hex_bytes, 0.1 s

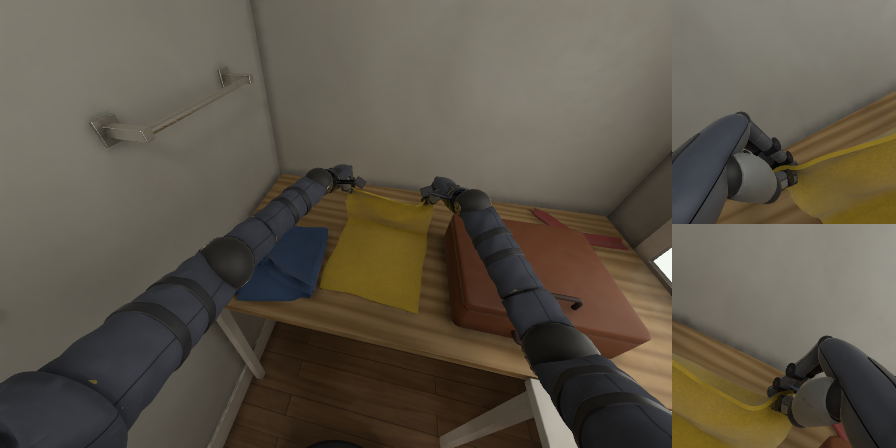R 287 487 631, -17 88 44, 21 -41 89, 0, tips 14 40 125, 24 47 125, 6 50 126, -10 43 56, -22 42 51. L 50 488 692, 30 89 34, -21 40 -89, 0, tips 16 -41 124, 22 -51 126, 5 -48 125, -12 -47 122, -28 -49 109. Base. Head 6 43. Camera 1464, 0 68 73, 100 0 0

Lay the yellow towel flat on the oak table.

7D87C383C7E57C6812FFF8008008008008008008008008008008008008008008007F981E8588117F5815FFF800800800800800800800800800800800800800800800800800800800800
